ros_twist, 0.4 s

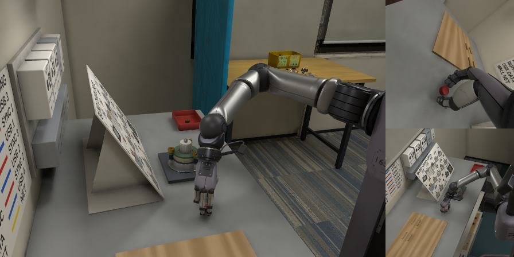R 462 -248 14, 0 0 -100, 71 70 0, 31, tips 13 17 104, 20 61 105, 5 61 105, -8 34 55. Base. Camera 872 263 546, -51 -74 -43, -83 56 4

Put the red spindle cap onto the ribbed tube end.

twist: {linear: {x: 0.000, y: 0.000, z: 0.000}, angular: {x: 0.00, y: 0.00, z: 0.00}}
gripper: {position: 0.019}
thumb: {thumb_x: 0.000, thumb_y: 0.006, thumb_z: 0.000}
index: {index_x: 0.000, index_y: -0.014, index_z: 0.000}
middle: {middle_x: 0.000, middle_y: -0.014, middle_z: 0.000}
ring: {ring_x: 0.000, ring_y: 0.000, ring_z: 0.000}
cmd_vel: {linear: {x: 0.000, y: 0.000}, angular: {z: 0.000}}
